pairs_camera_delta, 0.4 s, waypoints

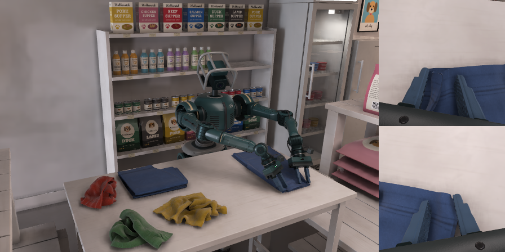R 451 294 1622, 49 87 -10, -61 26 -74, 34. L 571 275 1683, 9 94 -32, -97 2 -22, 38. Base. Camera 1723, 1 -95 -33

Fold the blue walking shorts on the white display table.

R: position x=-1 y=+3 z=-1 rotation rx=+0.1 ry=-0.2 rz=+0.8 grip=-3 | L: position x=+1 y=+3 z=+1 rotation rx=+0.4 ry=-0.2 rz=-0.3 grip=-5 | base forward=+0 left=+0 turn_left=+0.0
